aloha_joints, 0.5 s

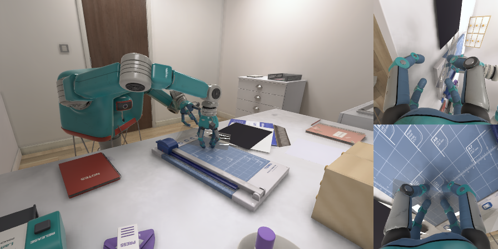R joints 111 39 -106 71 -65 73 78, 581 -154 32, 1 -4 -100, -87 50 -3, 34, tips 0 -24 123, 24 0 123, 0 23 123, -23 0 123. L joints 44 37 -35 130 -146 71 74, 482 62 56, 61 -58 -53, 76 25 60, 60, tips 0 37 123, 37 0 123, 0 -37 123, -37 0 123. Torso joints 254. Camera 656 -879 376, -21 92 -34, 97 23 1
[0.775, 0.644, -0.609, 2.270, -2.541, 1.239, 1.297, 0.48, 0.000, 0.037, 0.123, 0.037, 0.000, 0.123, 0.000, -0.037, 0.123, -0.037, 0.000, 0.123, 1.938, 0.676, -1.846, 1.239, -1.141, 1.269, 1.355, 0.27, 0.000, -0.024, 0.123, 0.024, 0.000, 0.123, 0.000, 0.023, 0.123, -0.023, 0.000, 0.123, 0.254]

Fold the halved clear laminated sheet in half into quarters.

[0.772, 0.643, -0.605, 2.265, -2.534, 1.231, 1.297, 0.47, 0.000, 0.037, 0.123, 0.037, 0.000, 0.123, 0.000, -0.037, 0.123, -0.037, 0.000, 0.123, 1.918, 0.635, -1.801, 1.212, -1.178, 1.276, 1.060, 0.29, 0.000, -0.024, 0.123, 0.024, 0.000, 0.123, 0.000, 0.025, 0.124, -0.026, 0.000, 0.124, 0.254]
